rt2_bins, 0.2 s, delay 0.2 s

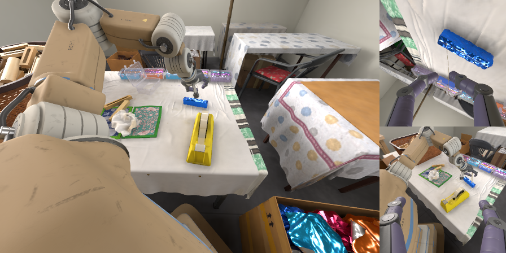R 282 15 386, -3 86 -51, 100 -2 -8, 126, tips 0 -74 146, 0 74 147. L 509 422 108, 66 21 -72, -67 60 -44, 17, tips 0 18 147, 0 -15 147. Camera 104 59 419, 47 50 -73, 73 -69 0

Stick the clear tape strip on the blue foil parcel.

0 128 128 128 128 128 128 0 128 128 128 128 128 128 129 128 128 146 119 117 224 128 127 128 128 128 128
